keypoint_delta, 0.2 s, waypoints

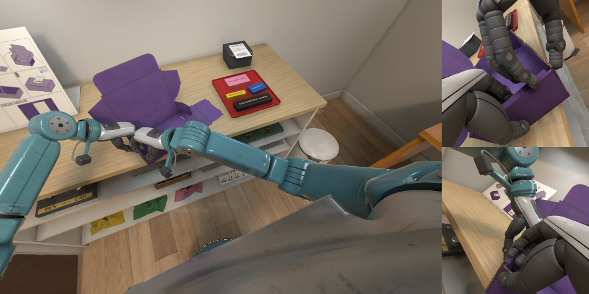R -238 461 270, -46 89 -1, -77 -39 52, 24, tips 16 28 124, 22 68 125, 4 66 125. L -294 499 318, 2 100 3, -71 4 -70, 10, tips 15 -35 124, 21 -59 125, 4 -61 125. Base. Camera 529, 0 84 54, 100 0 0

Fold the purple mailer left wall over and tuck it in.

R499510502502500501508505497t500501500i499496499m500500500 L499501501508500506494500493t503478491i499516493m500508497
